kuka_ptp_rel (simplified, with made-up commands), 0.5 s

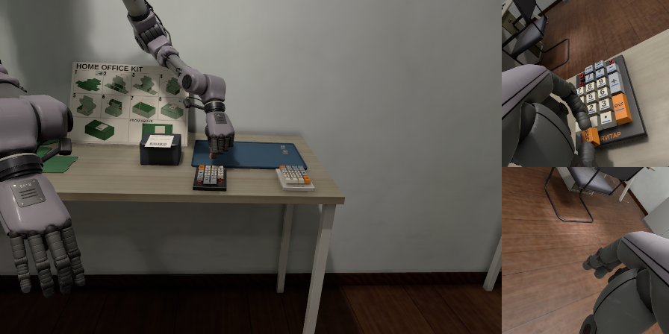R joints 22 -13 63 -16 -49 8, 611 -158 93, 0 0 -100, 100 0 0, 96, tips 15 -12 123, 26 105 124, 5 106 125, -16 106 122, -40 102 103. L joints -28 35 104 47 -39 -24, 314 400 49, -1 -1 -100, -92 40 1, 4, tips 15 -32 108, 22 -58 110, 5 -44 70, -11 -40 63, -27 -38 57. Torso joints 612. Base. Camera 1139 -298 460, -64 67 -38, 70 71 6

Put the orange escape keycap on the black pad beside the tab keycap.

R: PTP_REL {A1 -0.01, A2 -0.06, A3 -0.04, A4 -0.05, A5 0.03, A6 0.04}
L: PTP_REL {A1 8.93, A2 -20.75, A3 -4.54, A4 -46.57, A5 -7.97, A6 47.04}
L: GRIP(1.4)
